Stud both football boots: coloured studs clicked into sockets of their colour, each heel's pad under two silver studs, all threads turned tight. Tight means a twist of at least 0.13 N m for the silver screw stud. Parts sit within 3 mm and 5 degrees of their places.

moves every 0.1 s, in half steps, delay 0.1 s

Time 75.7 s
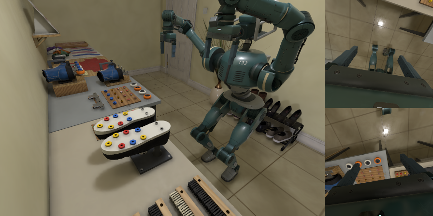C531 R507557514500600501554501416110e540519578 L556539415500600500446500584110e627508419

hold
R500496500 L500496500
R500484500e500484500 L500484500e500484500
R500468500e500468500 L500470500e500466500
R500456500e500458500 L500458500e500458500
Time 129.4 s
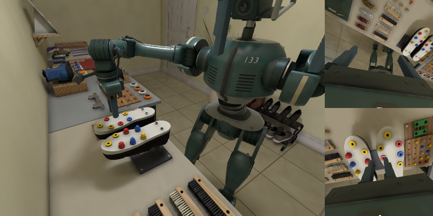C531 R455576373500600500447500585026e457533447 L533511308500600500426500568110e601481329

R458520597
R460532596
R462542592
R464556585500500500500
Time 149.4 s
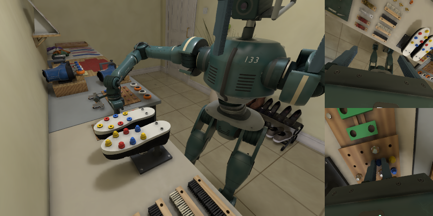C531 R438624428500600500446500584015e470546493 L533511308500600500426500568110e601481329

R504424495
R509412488
R515406476
R521408464
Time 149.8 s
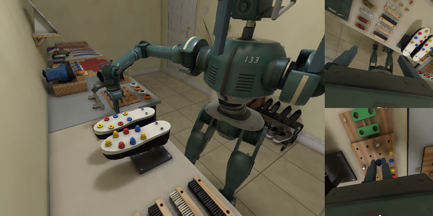C531 R439609427499600500446500584015e471544495 L533511308500600500426500568110e601481329

R527416449502500499500
R536424438e471482455 Le500502500
R541438429
R545446423
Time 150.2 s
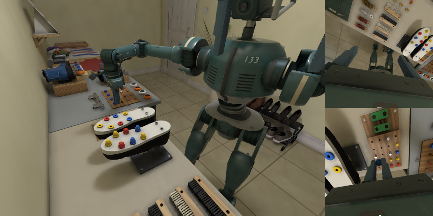C531 R446588415499600500447500585015e465540486 L533511308500600500426500568110e601481329

R548462418
R550472414
R549484415
R545496421
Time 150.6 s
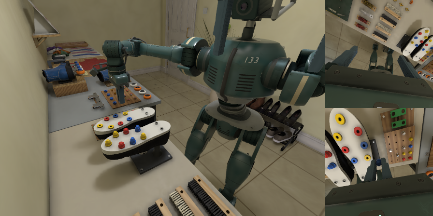C531 R457580396500600500447499585015e459537469 L533511308500600500426500568110e601481329

R536508435e488486438
R527514452e493490455
R517516472e497500472
R506516488e499504488
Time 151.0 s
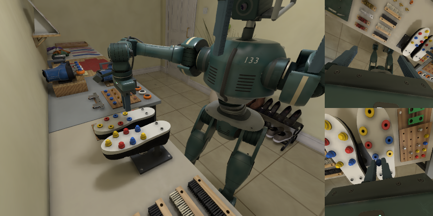C531 R465582384500600500447500585015e457535458 L533511308500600500426500568110e601481329

R502510496e499504496
R500502500500500500500e499506498
Re500500500
hold
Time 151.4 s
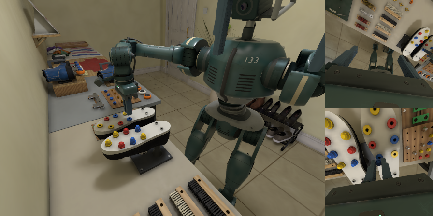C531 R465584383500600500447500585015e457536457 L533511308500600500426500568110e601481329

hold
R500512500
R498524501
R498526501
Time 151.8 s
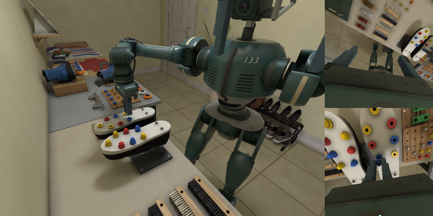C531 R465586383500600500447500585015e457537458 L533511308500600500426500568110e601481329

R500522500
R500524500
R500528500
R500528500
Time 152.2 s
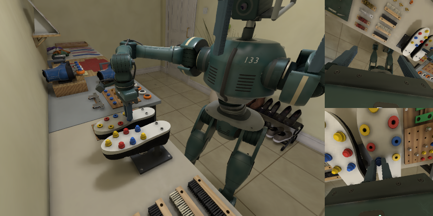C531 R465590383500600500447500585015e457538458 L533511308500600500426500568110e601481329

R500534500
R500524500
R500510500
R500500500
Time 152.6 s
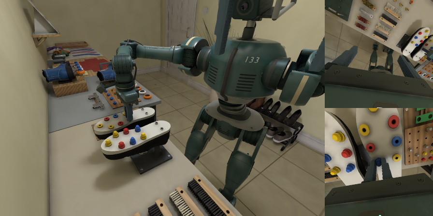C531 R465590383499600500447500585015e457538458 L533511308499600500426500568110e601481329

R500494500
R500492500
hold
hold
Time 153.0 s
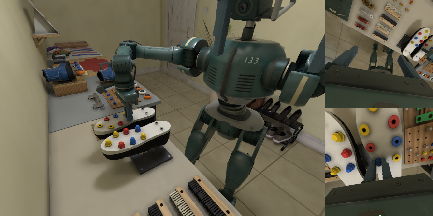C531 R465590383500600500447500585016e457539458 L533511308500600500426500568110e601481329

R500492500500500500511
hold
hold
R500500500
R498488501
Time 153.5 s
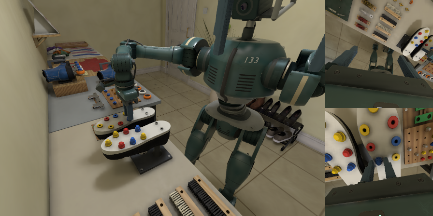C531 R465589383499600500447500585027e457538458 L533511308500600500426500568110e601481329

R500464503
R497458525
R487470562
R480488590
